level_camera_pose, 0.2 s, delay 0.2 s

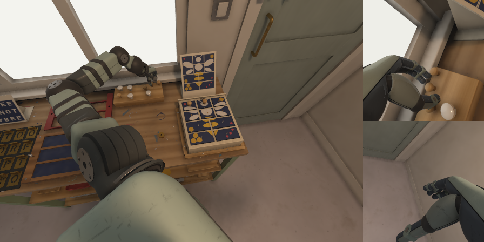R 520 355 -71, 0 100 0, 73 0 69, 81, tips 13 -10 103, 18 89 104, 3 90 105, -11 90 102. L -154 590 607, -2 100 -1, -29 -1 -96, 31, tips 12 -17 104, 20 -61 105, 5 -61 106, -8 -34 55. Base. Head 47 58. Camera 715, 0 85 52, 100 0 0
R630589232500600500573500569081t500500500i500500500m500500500r500500500 L462647402498600499471499404031t500500500i500500500m500500500r500500500 B500500500 E500500

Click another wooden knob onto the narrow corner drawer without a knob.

L447653408498600499470499404031i500501500
